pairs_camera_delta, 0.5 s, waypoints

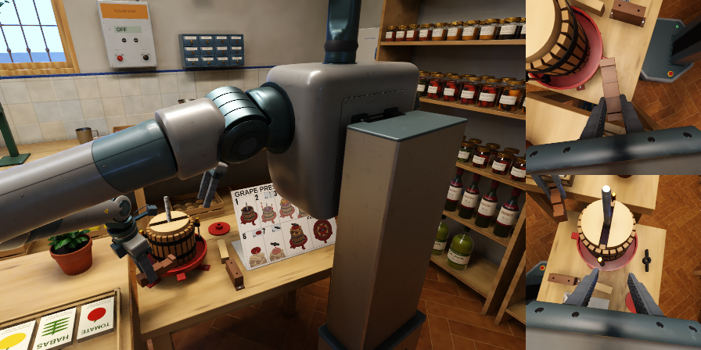R -222 95 1108, -32 92 22, -45 -35 82, 63. L -337 295 870, 15 83 54, 76 26 -60, 29. Base. Camera 1528, -1 -91 -40

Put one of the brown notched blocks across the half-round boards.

R: position x=+132 y=-11 z=+162 rotation rx=+0.6 ry=-0.1 rz=-0.8 grip=-9 | L: position x=-21 y=-112 z=+20 rotation rx=+0.7 ry=-34.1 rz=-15.4 grip=-10 | base forward=+0 left=+0 turn_left=+0.0
